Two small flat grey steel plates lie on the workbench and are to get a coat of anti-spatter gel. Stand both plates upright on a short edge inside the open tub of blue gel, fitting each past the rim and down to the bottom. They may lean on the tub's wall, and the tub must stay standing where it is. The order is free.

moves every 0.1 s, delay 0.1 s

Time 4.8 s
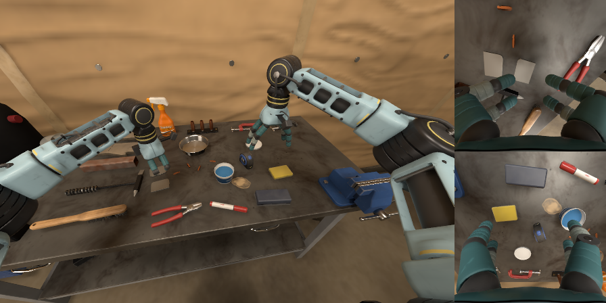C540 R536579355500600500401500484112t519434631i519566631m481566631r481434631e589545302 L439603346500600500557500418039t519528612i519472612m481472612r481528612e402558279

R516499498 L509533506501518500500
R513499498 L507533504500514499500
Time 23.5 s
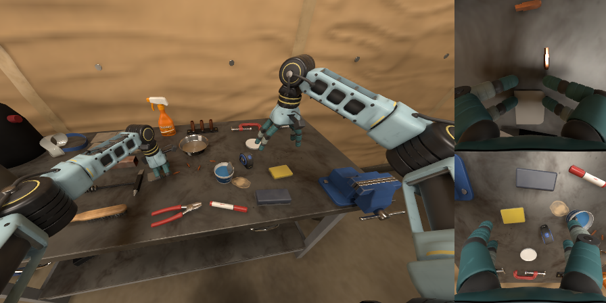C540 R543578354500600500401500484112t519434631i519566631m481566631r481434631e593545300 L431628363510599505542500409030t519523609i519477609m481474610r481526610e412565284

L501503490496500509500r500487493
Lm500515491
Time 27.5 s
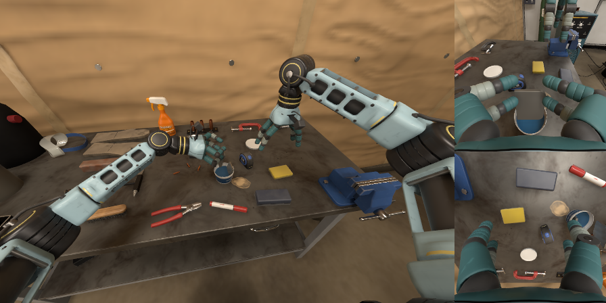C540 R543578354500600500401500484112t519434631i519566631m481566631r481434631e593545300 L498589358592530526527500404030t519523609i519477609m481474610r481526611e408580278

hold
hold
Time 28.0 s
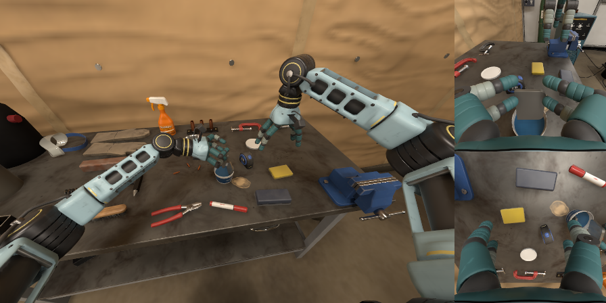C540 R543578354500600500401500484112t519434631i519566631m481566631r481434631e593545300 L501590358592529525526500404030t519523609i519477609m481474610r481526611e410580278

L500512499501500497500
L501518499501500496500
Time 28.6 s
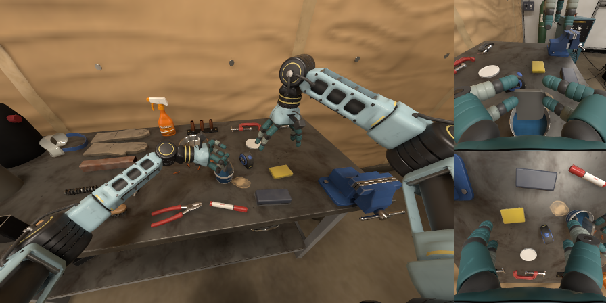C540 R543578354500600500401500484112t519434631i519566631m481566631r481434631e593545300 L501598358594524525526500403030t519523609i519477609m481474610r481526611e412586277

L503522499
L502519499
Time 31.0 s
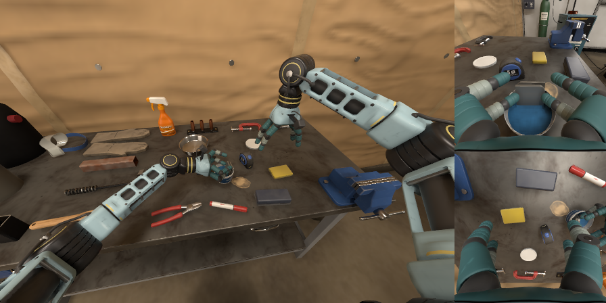C540 R543578354500600500401500484112t519434631i519566631m481566631r481434631e593545300 L501610358594524526526500404056t519536618i519464618m481475618r481525618e415592275

Lm500499498r500501498
L499498499m500497499r500503499
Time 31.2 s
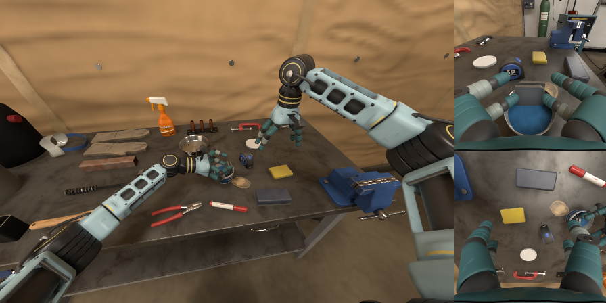C540 R543578354500600500401500484112t519434631i519566631m481566631r481434631e593545300 L501610358594524526526500404056t519536618i519464618m481475617r481526617e415592275

Lm500495500r500505500
Lm500492502r500508502
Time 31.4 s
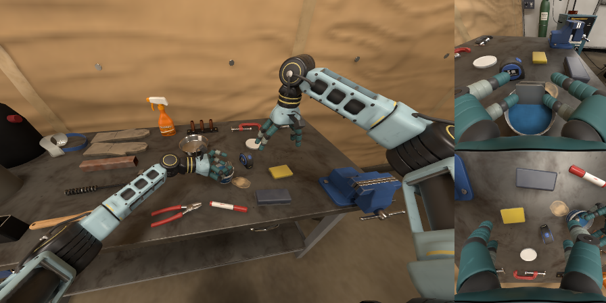C540 R543578354500600500401500484112t519434631i519566631m481566631r481434631e593545300 L501610358594524526526500404056t519536618i519464618m481473616r481527616e415592275

Lm500492502r500508502
Lr500506502
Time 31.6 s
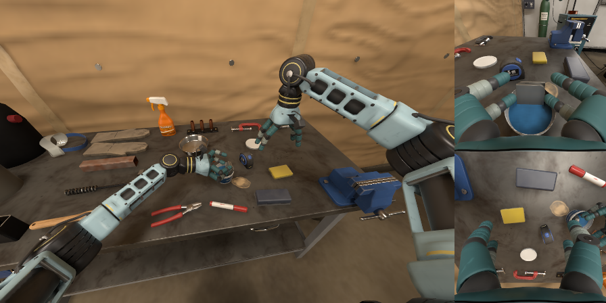C540 R543578354500600500401500484112t519434631i519566631m481566631r481434631e593545300 L501609358594524526526500404056t519536618i519464618m481469617r481531617e415592275

Lm500496501
L499498498
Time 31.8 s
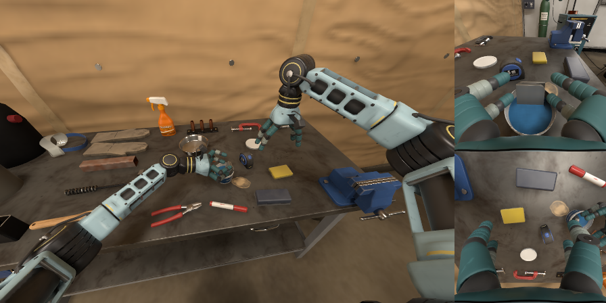C540 R543578354500600500401500484112t519434631i519566631m481566631r481434631e593545300 L501609358594524526526500404056t519536618i519464618m481466618r481535618e415592275

L498495498
L495489497
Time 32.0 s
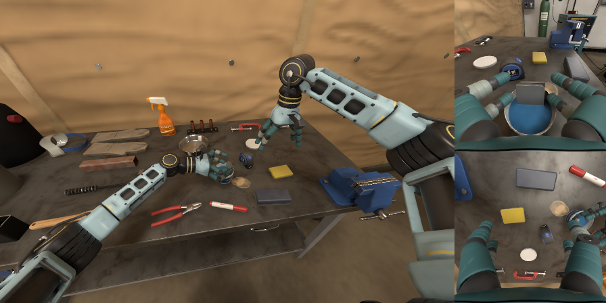C540 R543578354500600500401500484112t519434631i519566631m481566631r481434631e593545300 L501609358594524526526500404056t519536618i519464618m481465618r481535618e415592275

L492482497500500501500e489489501
L489475496499500503500
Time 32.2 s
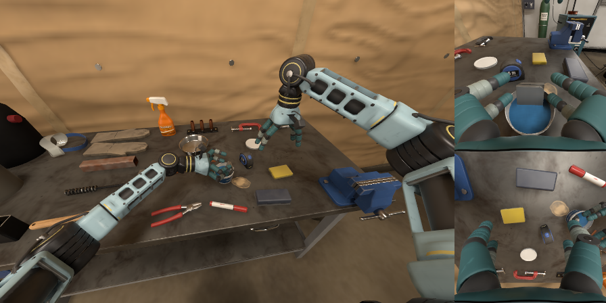C540 R543578354500600500401500484112t519434631i519566631m481566631r481434631e593545300 L500608358594524526526500404056t519536618i519464618m481464618r481535618e414592275

L487468495498500506500
L487463495498500509500
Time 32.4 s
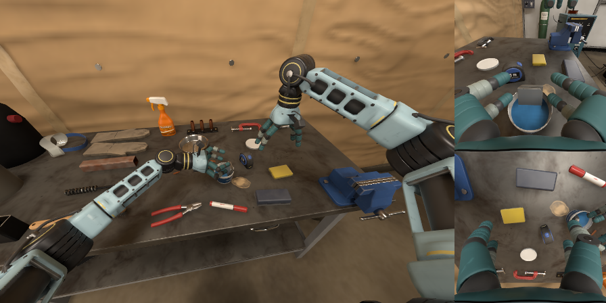C540 R543578354500600500401500484112t519434631i519566631m481566631r481434631e593545300 L498603357593526526527500404056t519536618i519464618m481464618r481535618e412589275

L487461495497500511500
L489462496497500511500
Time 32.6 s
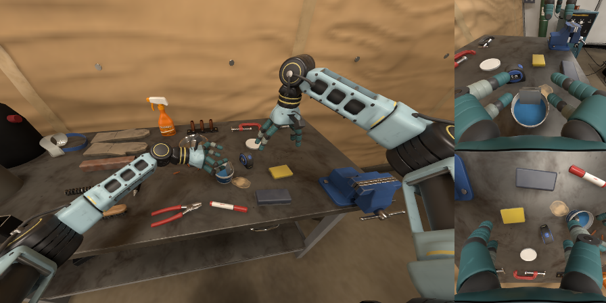C540 R543578354500600500401500484112t519434631i519566631m481566631r481434631e593545300 L496597357592531525527500404056t519536618i519464618m481464618r481535618e408585276

L490465496497500510500
L493471497498501507500
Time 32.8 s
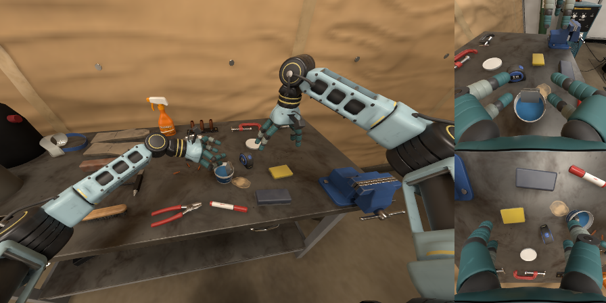C540 R543578354500600500401500484112t519434631i519566631m481566631r481434631e593545300 L494591356589538525527500404056t519536618i519464618m481464618r481535618e406579277

L495479497
L497487498500501502500
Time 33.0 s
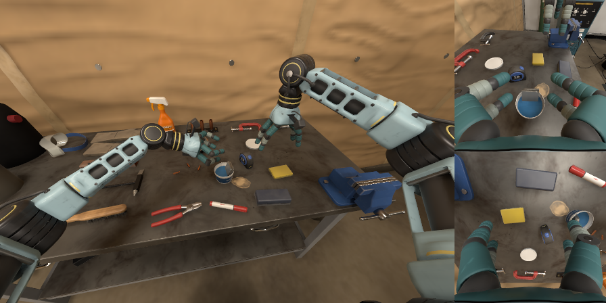C540 R543578354500600500401500484112t519434631i519566631m481566631r481434631e593545300 L493586356588542524526500404056t519536618i519464618m481464618r481535618e404573278

L498494498500500501500
hold
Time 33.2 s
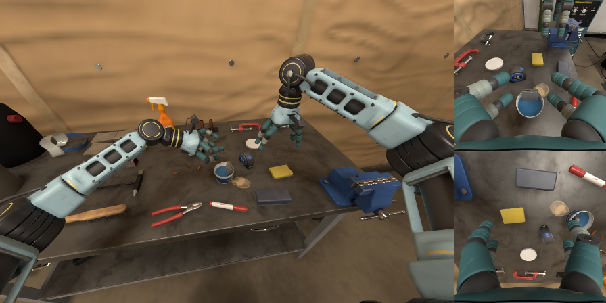C540 R543578354500600500401500484112t519434631i519566631m481566631r481434631e593545300 L492585356587542524526500404056t519536618i519464618m481464618r481535618e404573278

hold
L500499499
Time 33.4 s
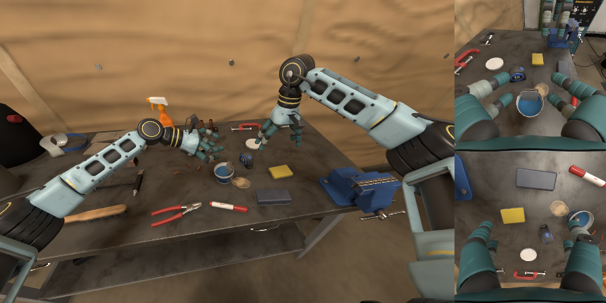C540 R543578354500600500401500484112t519434631i519566631m481566631r481434631e593545300 L492585356587543524526500404056t519536618i519464618m481464618r481535618e404572278

hold
hold
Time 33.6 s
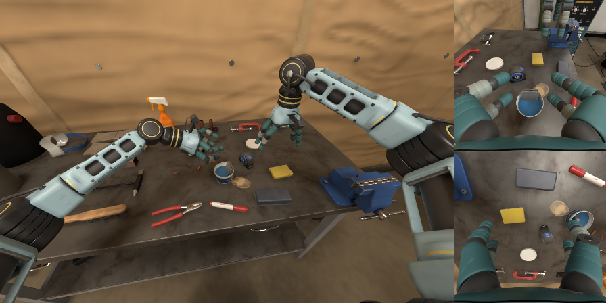C540 R543578354500600500401500484112t519434631i519566631m481566631r481434631e593545300 L492585356587543524526500404056t519536618i519464618m481464618r481535618e404572278

hold
hold
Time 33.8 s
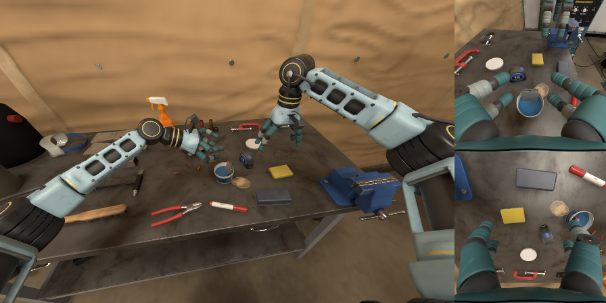C540 R543578354500600500401500484112t519434631i519566631m481566631r481434631e593545300 L492585356587543524526500404056t519536618i519464618m481464618r481535618e404572278

hold
hold
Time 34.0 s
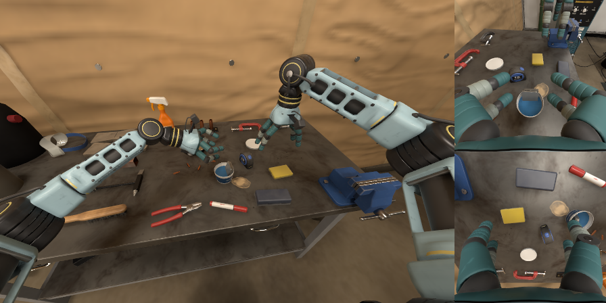C540 R543578354500600500401500484112t519434631i519566631m481566631r481434631e593545300 L492585356587543524526500404056t519536618i519464618m481464618r481535618e404572278

done
